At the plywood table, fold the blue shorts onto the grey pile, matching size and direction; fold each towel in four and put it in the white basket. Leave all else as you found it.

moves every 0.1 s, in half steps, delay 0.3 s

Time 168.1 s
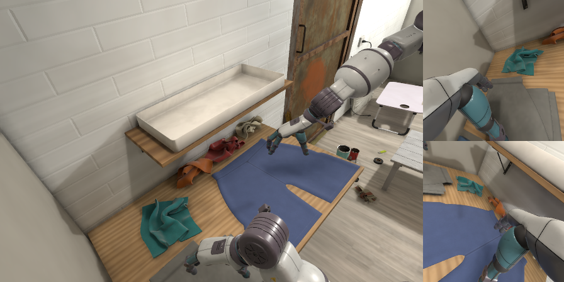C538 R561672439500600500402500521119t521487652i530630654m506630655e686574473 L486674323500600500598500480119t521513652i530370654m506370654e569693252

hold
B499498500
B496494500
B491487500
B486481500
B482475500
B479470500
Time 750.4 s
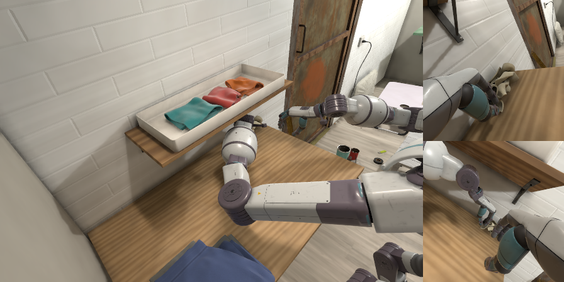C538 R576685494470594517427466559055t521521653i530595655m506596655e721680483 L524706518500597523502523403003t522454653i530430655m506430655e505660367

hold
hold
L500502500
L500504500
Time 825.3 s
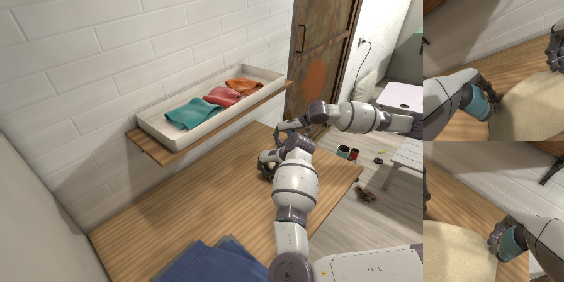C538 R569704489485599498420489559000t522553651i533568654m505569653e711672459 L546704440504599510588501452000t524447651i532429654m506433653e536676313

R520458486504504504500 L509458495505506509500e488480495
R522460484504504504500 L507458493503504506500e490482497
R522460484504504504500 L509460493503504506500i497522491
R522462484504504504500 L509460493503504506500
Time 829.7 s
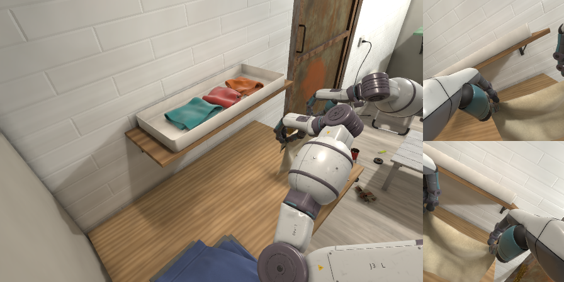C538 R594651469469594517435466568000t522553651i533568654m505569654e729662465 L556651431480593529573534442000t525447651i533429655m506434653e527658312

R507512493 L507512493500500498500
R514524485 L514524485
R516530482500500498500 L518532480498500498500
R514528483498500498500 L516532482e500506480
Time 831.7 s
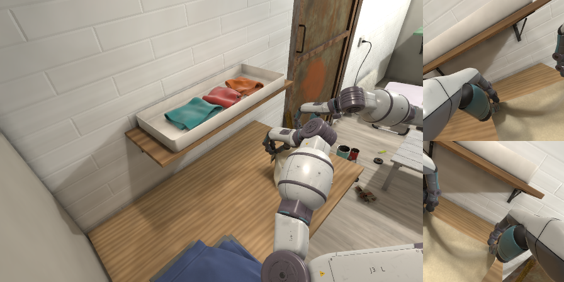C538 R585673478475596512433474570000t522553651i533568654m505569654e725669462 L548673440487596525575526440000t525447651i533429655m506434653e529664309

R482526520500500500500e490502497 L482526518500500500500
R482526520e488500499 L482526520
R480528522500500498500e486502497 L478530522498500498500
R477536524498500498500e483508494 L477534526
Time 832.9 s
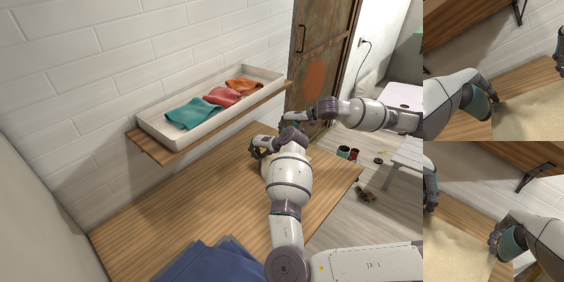C538 R572692492478597508433479571000t522553651i533568654m505569654e715672460 L534692454490597522576521439000t525447651i533429655m506434653e533670314

hold
hold
hold
hold
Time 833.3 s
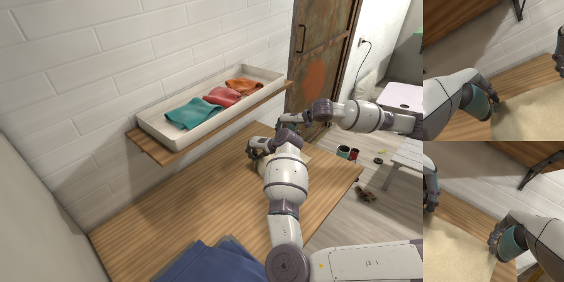C538 R570695495478597508433479571000t522553651i533568654m505569654e712673459 L532695456491597522576521439000t525447651i533429655m506434653e534671316

hold
L498500500
hold
hold
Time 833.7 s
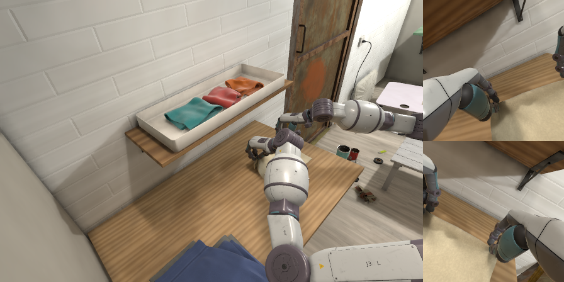C538 R570695495478597508433479571000t522553651i533568654m505569654e712673459 L532695456491597522576521439000t525447651i533429655m506434653e534671316

hold
R502510500 L500512502
R502520498 L498524502500502500500
R502526498500502500500 L496532502
R502522498 L496530500498504500500e499502494
R509516491498502500500 L501522494
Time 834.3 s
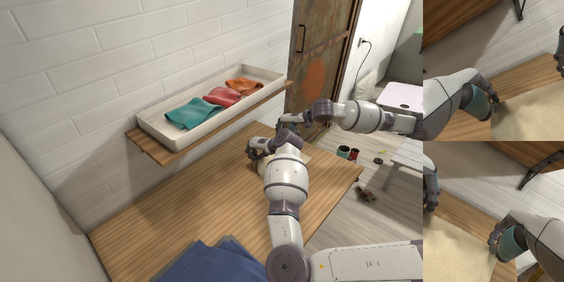C538 R570696494478597508433479571000t522553651i533568654m505569654e712673459 L532697456491597522576521439000t525447651i533429655m506434653e534671316

R516510484498502498500 L505510490
R518504480498502498500e516502500 L509506487500502498500
R518506478498502498500e516502500 L512504485498504498500
R521504476496504498500e516504500 L512504485
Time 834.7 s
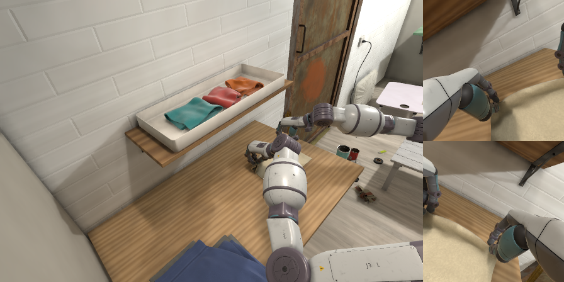C538 R571701493479597508434480572000t522553651i533568654m505569654e713676457 L531702456491597521575520437000t525447651i533429655m506434653e534672315

R523502474e516506500 L514504483496502496500
R523500474496502496500e516504500 L514502481496502496500
R523502474496502496500e514502499 L512498481496502496500
R523502474494502495500 L512502481496502496500
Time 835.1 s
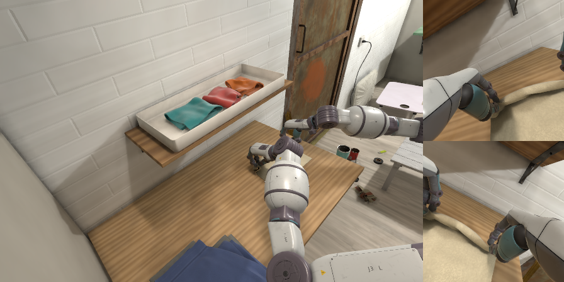C538 R576702488480598507435482574000t522553651i533568654m505569654e717677457 L534703453493598520574519436000t525447651i533429655m506434653e534672312

R525504474 L512502483496504496500
R525504474496502496500 L514504485496504496500
R525506476496504496500 L514502485496502496500
R520504480494502495500 L511502487496500498500
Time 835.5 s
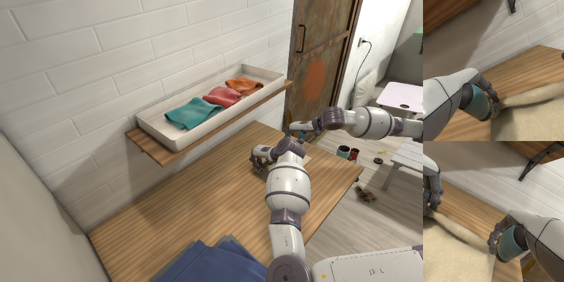C538 R581702483482598504436485575000t522553651i533567654m505569654e720678457 L537703449496598518574515434000t525447651i533429655m506434653e533672309

R516506482 L509502489496500498500
R514506483496500498500 L509504489496500496500
R514508485496500496500 L507504489496500496500
R509502491
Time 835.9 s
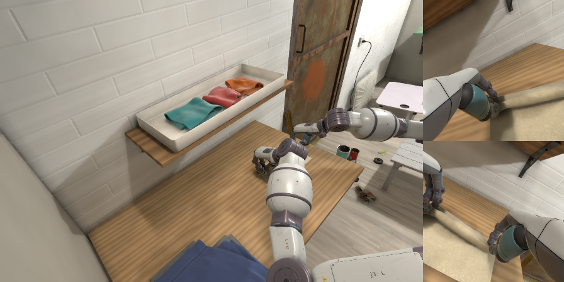C538 R585703478485599502437489577000t522553651i533567654m505569654e723679456 L540704446498599516573512433000t525447651i533429655m506434653e533672307

R502500496498500498500
hold
hold
hold
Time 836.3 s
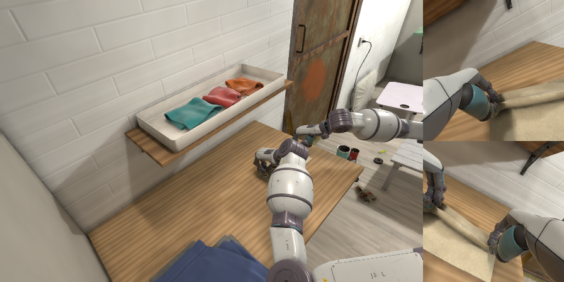C538 R588704475486599501436491577000t522553651i533567654m505569654e725680456 L541704444501599514573509433000t525447651i533429655m506434653e533671306

hold
R502502500t503523490i496483493m501491496 Lt500477490i496520492m500507497
R502502500500500502500t501511496i497491497m501496498 L500500500498500500500t499488496i497512496m500502499
Rt500494501i498504500m500504500 Lt497506501i498500499m500493501
Rt501485503i499511501m500510501 Lt498515502i499493500m500487501
Rt501481502i499513500m500512500 Lt498519502i499490500m500485501
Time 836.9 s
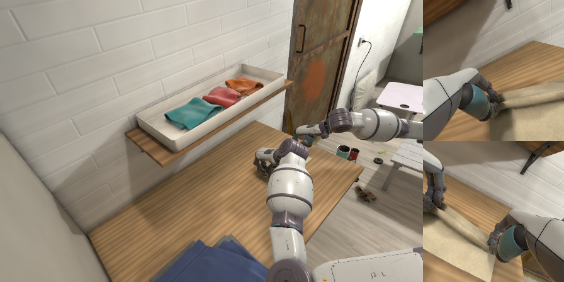C538 R588704475487599500437491577000t521553651i532568654m505569654e725680456 L541704444501599514573509433000t524447651i532429655m506434653e533671306

Rm500509501 Lt499515501i499490500
Rt500494500i500504500m500503500 Lt500506500i500496500m500496500
Rt499500500m500499500 Lt500500499
Ri500499500 Lt500498500i500501500m500501500
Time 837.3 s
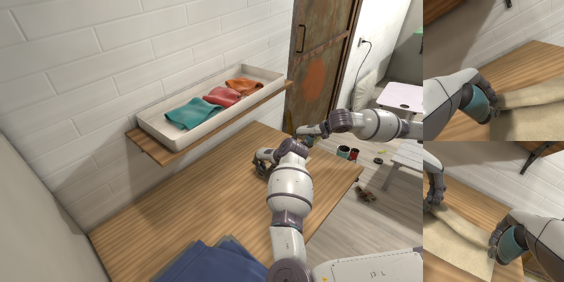C538 R588704475486599500437491577017t522540653i530577655m506578654e725680456 L541704444501599513573508432016t522460653i530423655m506423654e533671307

Rt500499500i500501500m500502500 Lt500501500i500499500m500499500
Rt500497500i500503500m500504500 Lt500503501i500497500m500497500
R500498500 Lt500503500
hold
Rt500499500i500501500 L500498500i500499500
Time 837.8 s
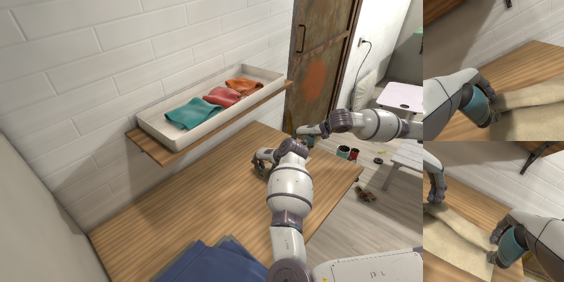C538 R588704475486599500437491577025t521535653i530581654m506581654e725680456 L541704444501599513573508432026t521465653i530419655m506419654e533671307

R500498500t500498500i500502500m500502500 Lt500503500i500497500m500498500
R500496500m500501500 L500494500t500502500i500498500m500499500
R500490500t500497500i500503500m500502500 L502490498t500503500i500497500m500497500
R500484498e497488508 L502484498
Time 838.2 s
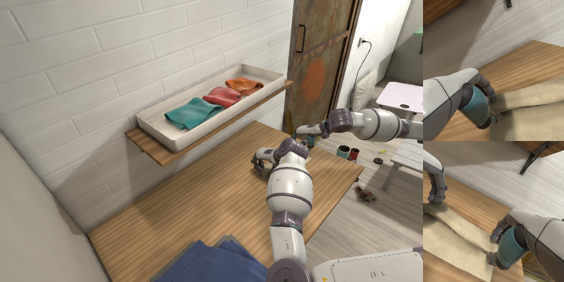C538 R588704475486599500437491577032t521532653i530584655m506584654e725680456 L541704444501599513573508432031t521468653i530416655m506416654e533671307

R502480498i500501500 L502480498
R504480496 L502478496
R504480496 L504480496e494486499
R502480496 L504482496
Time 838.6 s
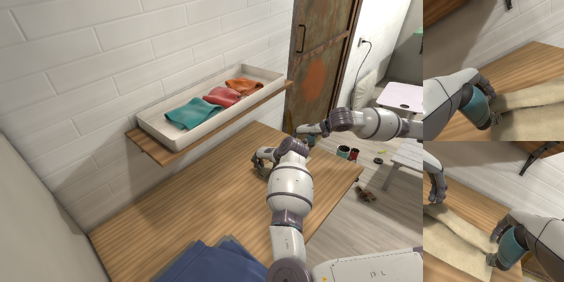C538 R588702475486599500437491577037t521529653i530587655m505586654e725679457 L541702444501599513573508432037t521471653i530413655m506413654e532671307

R502486498 L502488498
L502496498
hold
hold
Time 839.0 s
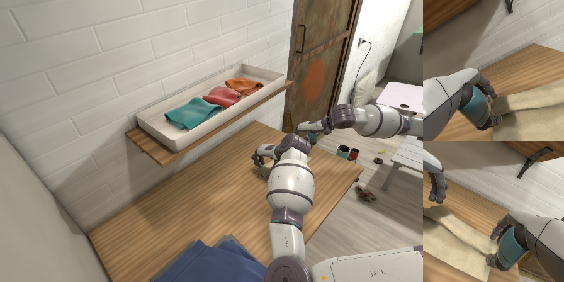C538 R589698475486599500437491577037t521529653i530587655m505587654e725677458 L542698443500599513573509433038t521471653i530413655m506413654e531668307

R502492502 L491504513494508497500
R504482502502502502500 L483508526486516495500
R503478506504502502500 L478508534483520492500
R503480506504500502500 L479510532483520492500
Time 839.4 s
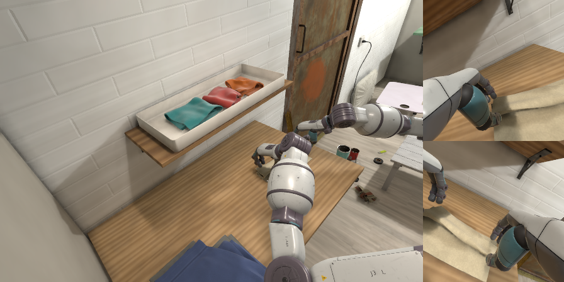C538 R589697474486599500437491577037t521529653i530587655m505587654e725677458 L542697443501599513573508432038t521471653i530413655m506413654e531668307

R503476506504500502500 L479508532485520492500
R504478504504500502500 L481510530485518494500t500499500i500501500m500501500
R502486502 L486514523486516495500
L493518513491514493500
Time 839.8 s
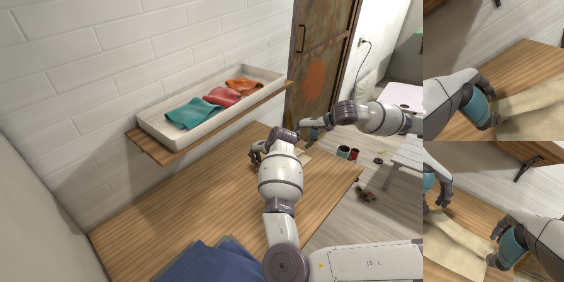C538 R590693476484599502437488577037t521529653i530587655m505587654e726676458 L538700449507600500563495422038t521471653i530413655m506413654e531666315

R500500500 L497522508491512493500
L497522506490510495500
L499524506492508495500
L500526502496506498500
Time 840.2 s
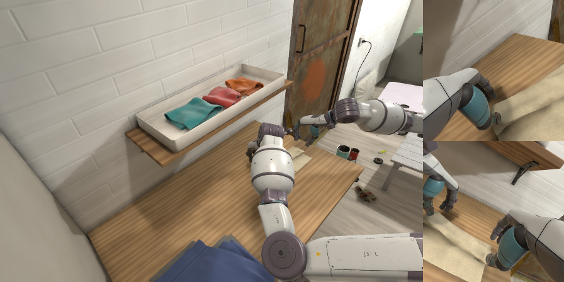C538 R590690476484599504437487577037t521529653i530587655m505587654e726675459 L536703452511599489553485417036t521470653i530414655m506413654e532665322

L502518500
hold
L500500500500500500500
L500500500
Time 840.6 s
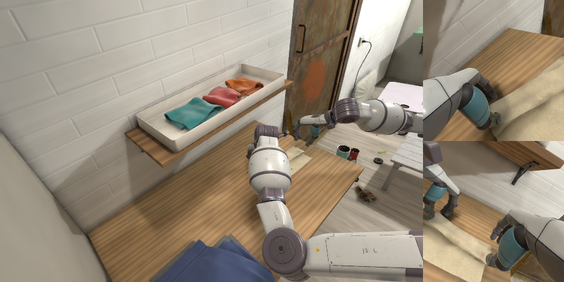C538 R590690476484599504437487577037t521529653i530587655m505587654e726675459 L536708453513598484548479415036t521470653i530414655m506413654e533665325

Lt500499500i500502500m500502500
L500498498498500500500t501500500i500501500m500501500
L502498496494500497500t501493499i500505499m500502499e495490506
L503500494492500497500t500499500i500502500m500501500
L503500494492500495500t500497500i500504500m500504500
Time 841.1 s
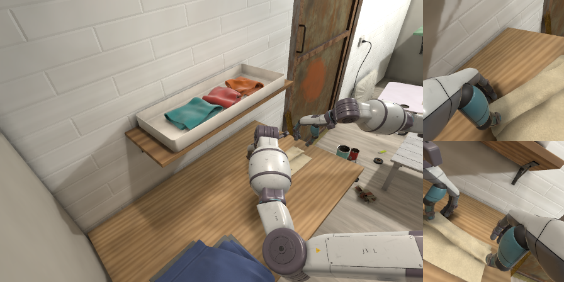C538 R590690476484599504437487577037t521529653i530587655m505587654e726675459 L536708453513598484548479415035t521470653i530415655m506414654e533666325

L505500494492500495500t500498501i500504501
L503498494492500495500t500495500i500505500m500505500
L505498494496500498500t500493500i500506500m500505500
L503496494502500502500i500507500m500506500
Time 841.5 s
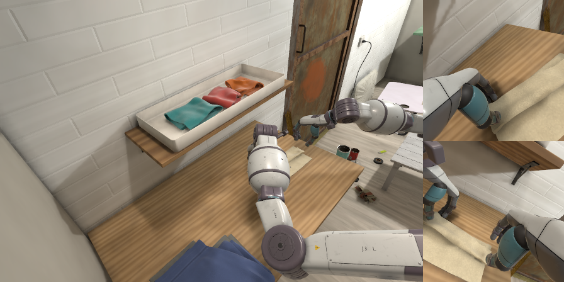C538 R590690476484599504437487577037t521529653i530587655m505587654e726675459 L536708452516596479547474416029t522467653i530418655m506417654e533664326

L503496492510500505500
L505494492515500508500t500497500i500506499m500505500
L505494490517500510500t499497500i500507499m500505500
L505494490519500510500t499496500i500506500m500505500
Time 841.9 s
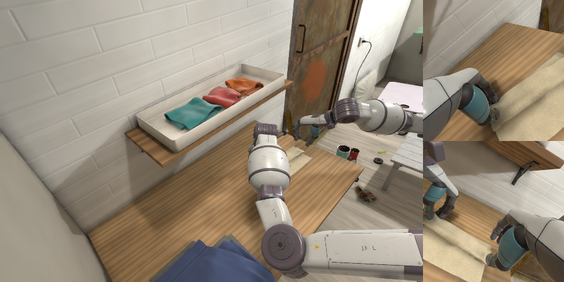C538 R590690476484599504437487577037t521529653i530587655m505587654e726675459 L537707450516596478547473416015t522460653i530425655m506423654e533664327

L503496494515500508500t500496500m500505500
L500498496508500505500t500496500i500505500m500505500
Lt500495500i500506499m500505500
Lt500495500i500507499m500505500
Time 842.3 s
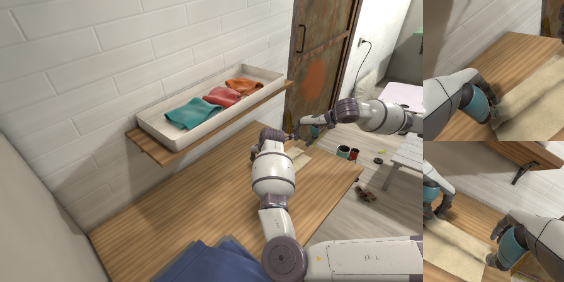C538 R590690476484599504437487577037t521529653i530587655m505587654e726675459 L538706449509599490548487413006t521457653i530432655m506429654e532665319

Lm500506500
Lt500498499i500503499m500506499
Lt501482494i499512495m501505497
Lt503468489i498520492m501509495
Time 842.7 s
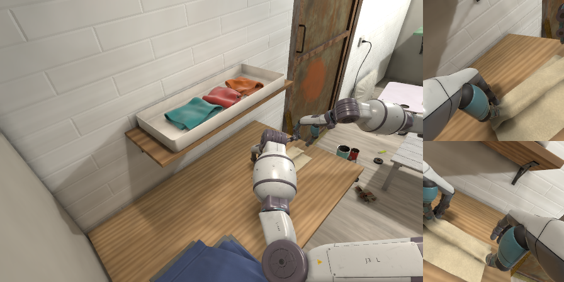C538 R590690476484599504437487577037t521529653i530587655m505587654e726675459 L538706449508599492548489413001t521456654i530435656m506434655e531666317

Lt505458483i498524489m501511494
Lm501511494
Li495517491
Li497519491
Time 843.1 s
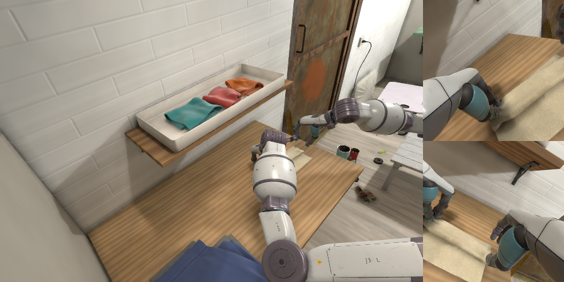C538 R590690476484599504437487577037t521529653i530587655m505587654e726675459 L538706449508599492548489413000t520455654i534442653m506437654e531666317

Lt507463484
hold
hold
L503488494502496500500
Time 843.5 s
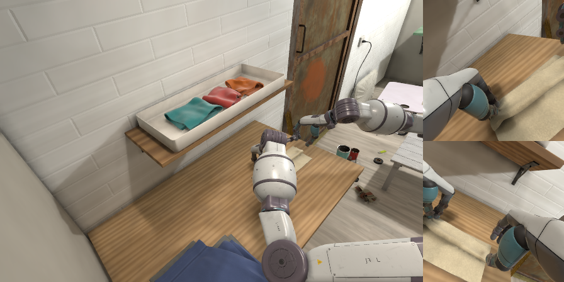C538 R590690476484599504437487577037t521529653i530587655m505587654e726675459 L538706449508599492548489413000t518453654i530441654m507436655e531666317

L505476488502494500500
L508468481502492500500
L513468475504492502500
L517472470504492502500
L519480468504492502500e493490473
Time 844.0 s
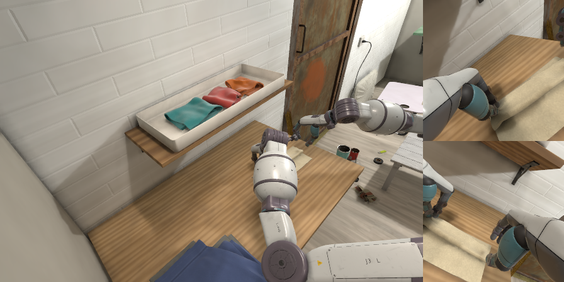C538 R590690476484599504437487577037t521529653i530587655m505587654e726675459 L538704448508599493550490414000t518453654i530442653m507436655e531665316

L512490479
L505498492500498500500
hold
hold
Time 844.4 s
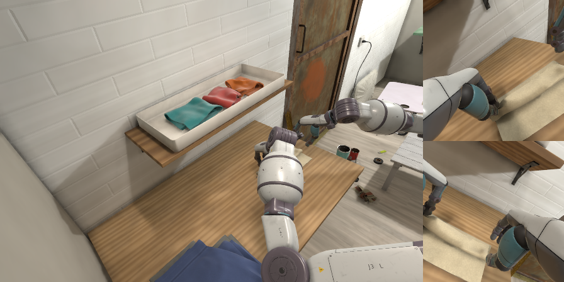C538 R590690476484599504437487577037t521529653i530587655m505587654e726675459 L541698442507600497556493417000t518453654i530442653m507436655e530664311

hold
L508494485509496507500
L513490469518492516500
L518496460526490521500
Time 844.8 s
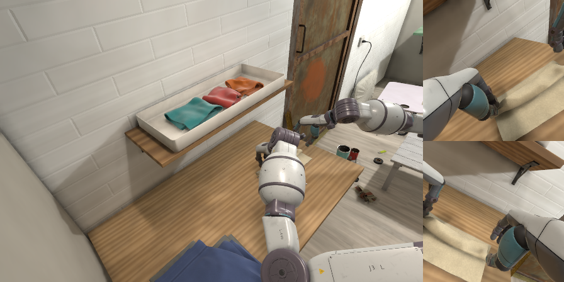C538 R590690476484599504437487577037t521529653i530587655m505587654e726675459 L542698442507600497556494418000t518453654i530442653m507436655e529663310

L520506462526490521500
L522520464524492519500
L519528470522494518500
L517532474520496516500
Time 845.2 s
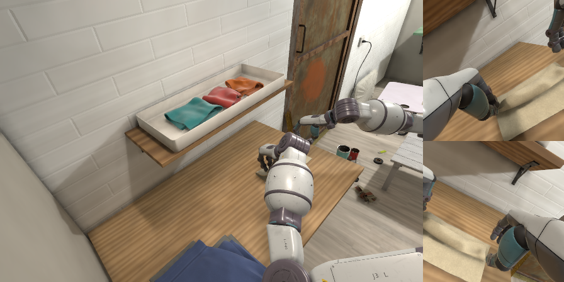C538 R590690476483599504437487577037t521529653i530587655m505587654e726675459 L544696437497600508560508420000t518453654i530442653m507436655e529665301

L512530479517496514500
L507518487
L502508496
Le496494500
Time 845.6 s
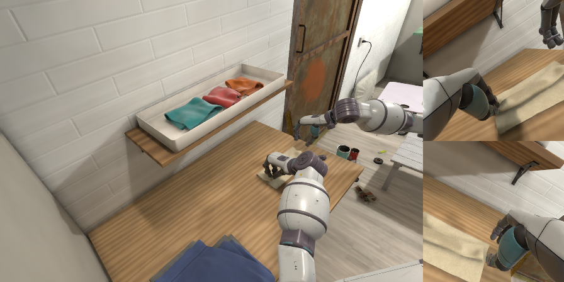C538 R590690476484599504437487577037t521529653i530587655m505587654e726675459 L547701431484596524561528426000t518453654i530442653m507435655e532669290

L500502502500500500500
L500500500
hold
hold
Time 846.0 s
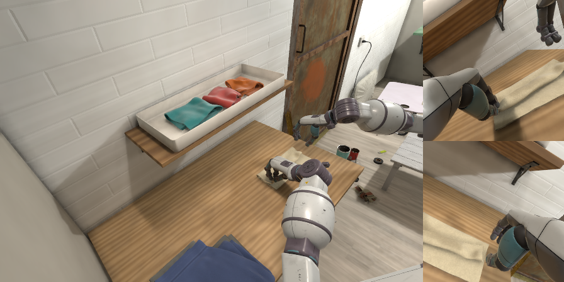C538 R590690476484599504437487577037t521529653i530587655m505587654e726675459 L548703430481594527561533428000t518453654i530442653m507435655e532671287

hold
Lt507464484
L500502498498502498500t506471489i499513494m500510495
L502502498496502496500t504487496i500499499m499501498
L502500496495500493500t503495499i500494501m499500499
L505498494491500493500t503500499i500488501m499496499
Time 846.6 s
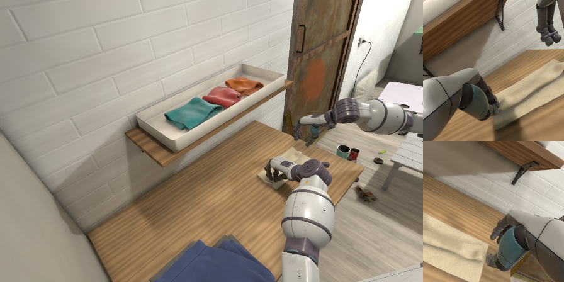C538 R590690476484599504437487577037t521529653i530587655m505587654e726675459 L548703430481594527561533428000t518453654i530442653m507435655e532670287

L505498492489500491500t504498499i500494500m500499499
L511498491489500491500t503502500i500492500m500496499
L516498486489500491500t501506500i500493500m500494500
L518498482489500491500t500509500i500492500m500491500
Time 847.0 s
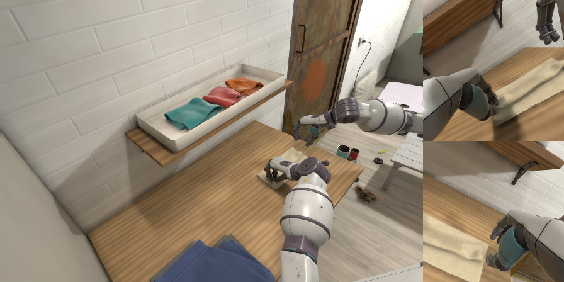C538 R590690476484599504437487577037t521529653i530587655m505587654e726675459 L549703429485596523562527426000t520452653i530433655m506432655e532669288

L518498480489500491500t499511500i500491500m500490500
L518498480491500491500t499511500i500491500m500490500
L518494480491500493500
L518486482492500495500
